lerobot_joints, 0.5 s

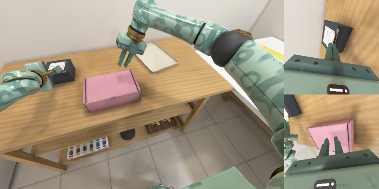R joints 99 22 -78 64 131 -94 68, 640 -73 140, 0 46 -89, -1 -89 -46, 18. L joints 75 44 -70 91 36 -59 -13, 732 256 95, 87 -1 -49, -49 2 -87, 0. Torso joints 218. Base. Camera 193 -22 465, 60 -19 -78, -30 -96 0
{"right_j1.pos": 98.7, "right_j2.pos": 22.5, "right_j3.pos": -78.3, "right_j4.pos": 64.2, "right_j5.pos": 130.6, "right_j6.pos": -93.9, "right_j7.pos": 68.4, "right_grip.pos": 16, "left_j1.pos": 75.4, "left_j2.pos": 43.9, "left_j3.pos": -70.0, "left_j4.pos": 91.3, "left_j5.pos": 35.6, "left_j6.pos": -59.2, "left_j7.pos": -12.6, "left_grip.pos": 0, "t1.pos": 217.9, "forward.pos": 0.0, "left.pos": 0.0, "turn_left.pos": 0.0}

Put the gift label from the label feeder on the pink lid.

{"right_j1.pos": 98.6, "right_j2.pos": 22.4, "right_j3.pos": -78.3, "right_j4.pos": 64.1, "right_j5.pos": 130.6, "right_j6.pos": -93.9, "right_j7.pos": 68.3, "right_grip.pos": 16, "left_j1.pos": 81.9, "left_j2.pos": 45.3, "left_j3.pos": -69.9, "left_j4.pos": 94.7, "left_j5.pos": 44.5, "left_j6.pos": -65.3, "left_j7.pos": -14.0, "left_grip.pos": 0, "t1.pos": 218.2, "forward.pos": 0.0, "left.pos": 0.0, "turn_left.pos": 0.0}
